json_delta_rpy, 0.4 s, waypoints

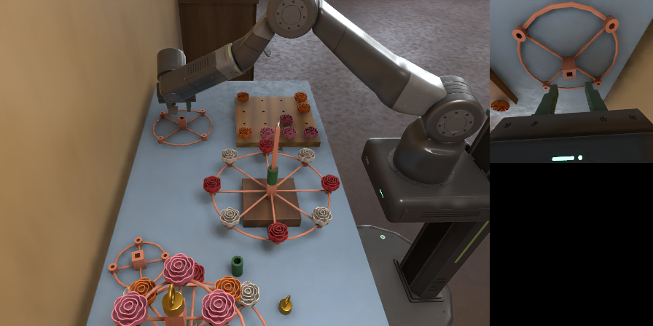R 731 -298 82, 4 -45 -89, 100 9 0, 46. Base. Camera 571 662 727, -4 -73 -68, -100 4 2

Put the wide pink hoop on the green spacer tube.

{"arm": {"position": {"x": -2.0, "y": -1.3, "z": -48.7}, "rotation": {"roll": 0.0, "pitch": -0.1, "yaw": 0.2}}, "base": {"forward": -0.1, "left": -0.2, "turn_left": 0.0}}
